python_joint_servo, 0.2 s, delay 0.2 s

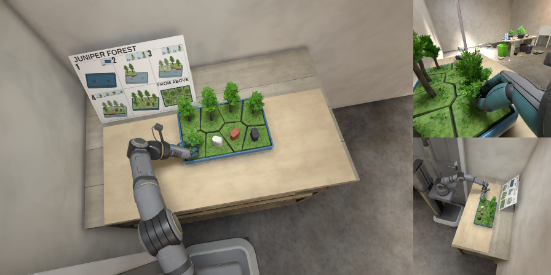R joints -19 62 -2 60 129 -86 9, 592 -11 82, 54 -52 -66, -71 -70 -3, 3, tips 13 30 105, 17 46 106, 4 45 105. Torso joints 499. Base. Camera 260 -72 961, 37 1 -93, -15 -99 -7
arm.servo_j([-0.337, 1.076, -0.029, 1.049, 2.243, -1.496, 0.156])
arm.gripper.move(0.003)
arm.move_thumb(0.013, 0.030, 0.105)
arm.move_index(0.017, 0.046, 0.106)
arm.move_middle(0.004, 0.045, 0.105)
torso.move(0.499)
base.move(0.000, 0.000, 0.000)

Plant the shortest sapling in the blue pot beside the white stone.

arm.servo_j([-0.336, 1.075, -0.026, 1.047, 2.245, -1.497, 0.153])
arm.gripper.move(0.009)
arm.move_thumb(0.013, 0.027, 0.105)
arm.move_index(0.017, 0.050, 0.106)
arm.move_middle(0.004, 0.048, 0.106)
